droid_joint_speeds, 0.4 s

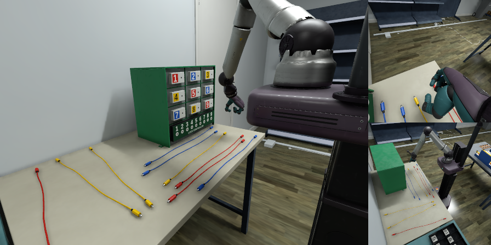R joints 41 54 5 102 104 -33 -1, 416 -372 145, 42 -15 -90, -73 -65 -23, 11, tips 18 29 107, 18 66 107, 6 44 75, -10 40 66, -21 39 60. Torso joints 865. Base. Camera -9 576 418, 61 -73 -31, -77 -63 -3

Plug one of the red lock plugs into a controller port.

[-0.27, 0.32, 0.00, -0.18, 0.56, -0.69, 0.68, 0.88, 0.000, 0.000, 0.000, 0.000, 0.000, 0.000, 0.000, 0.000, 0.000, 0.000, 0.000, 0.000, 0.000, 0.000, 0.000, 0.000, 0.000, 0.000, 0.000]
